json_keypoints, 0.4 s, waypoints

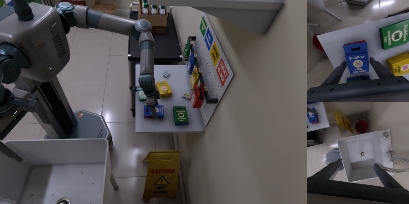R 387 -463 406, 0 0 -100, 0 -100 0, 128. L 684 38 40, 25 7 -97, -26 97 0, 94. Base. Camera 803 -638 974, -13 61 -78, 96 28 7
{"right": {"points": [387.0, -463.1, 525.7, 386.8, -388.9, 405.8, 386.7, -536.9, 405.5]}, "left": {"points": [654.0, 29.4, 155.9, 668.9, 92.7, 40.1, 698.5, -17.4, 39.8]}, "base": [0.0, 0.0, 0.000]}

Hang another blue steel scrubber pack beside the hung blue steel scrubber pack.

{"left": {"points": [654.9, 29.7, 156.5, 672.1, 84.5, 40.7, 697.0, -8.3, 40.3]}}
